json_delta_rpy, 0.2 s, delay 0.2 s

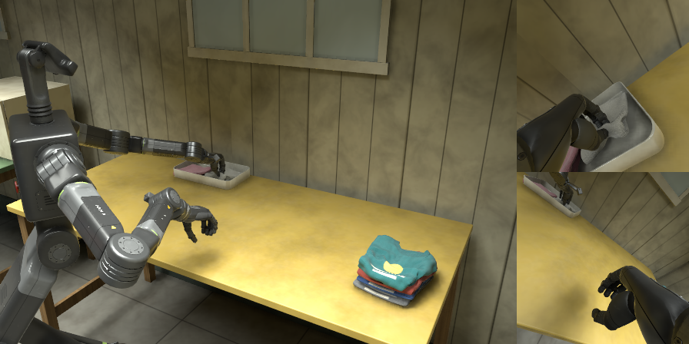R 381 -192 117, 16 8 -98, 89 42 18, 30, tips 15 24 125, 21 69 126, 4 69 125, -12 70 121, -27 72 109. L 683 392 45, 25 16 -95, -80 -52 -30, 2, tips 11 -41 123, 21 -56 125, 4 -59 126, -13 -53 123, -28 -52 109. Base. Camera -31 -1491 905, 40 83 -39, 90 -44 -2

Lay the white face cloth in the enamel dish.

{"left": {"position": {"x": -0.5, "y": -0.3, "z": -2.7}, "rotation": {"roll": -0.4, "pitch": 0.5, "yaw": 0.0}, "grip": 0.00}}
